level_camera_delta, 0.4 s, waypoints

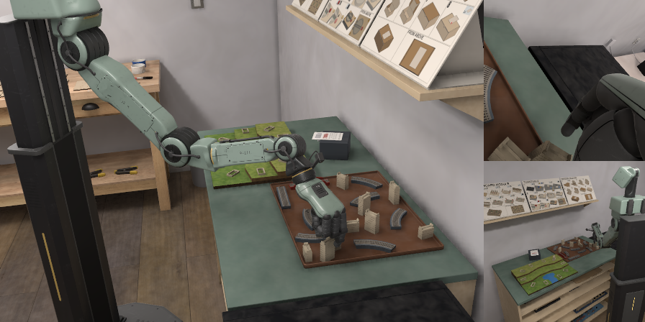R 182 795 1213, 0 100 0, 59 0 -80, 28, tips 20 24 149, 20 89 150, 8 52 89, -14 49 80. Base. Camera 876, -3 42 91, 100 6 0

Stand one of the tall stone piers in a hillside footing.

R500519500500500500489t500507500i500491500m500500500r500500500
